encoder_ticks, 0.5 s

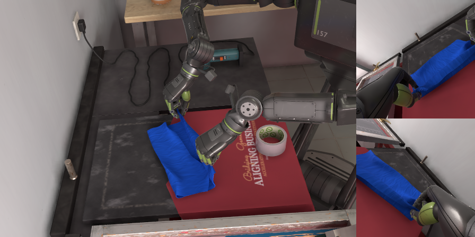R joints 69 68 -84 117 42 -71 82, 474 -317 62, -1 5 -100, 92 -39 -3, 0, tips 16 40 123, 16 57 124, 7 45 63, -10 43 56, -22 42 51. L joints 83 6 -94 69 -116 50 -140, 581 -99 81, -2 -4 -100, -84 55 -1, 0, tips 16 -38 124, 16 -56 125, 7 -45 63, -10 -43 56, -22 -42 51. Torso joints 396. Camera 1164 428 946, -50 -55 -66, -68 72 -8
2835,2821,1092,3380,2524,1238,2985,0,16,40,123,16,57,124,7,45,63,-10,43,56,-22,42,51,2988,2115,981,2831,724,2623,455,0,16,-38,124,16,-56,125,7,-45,63,-10,-43,56,-22,-42,51,396

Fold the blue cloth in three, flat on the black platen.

2833,2798,1101,3284,2559,1286,2927,0,17,51,119,18,49,121,7,45,63,-11,43,56,-22,42,51,2958,2014,994,2615,767,2552,336,0,17,-50,120,18,-43,120,7,-45,63,-10,-43,56,-21,-42,52,396
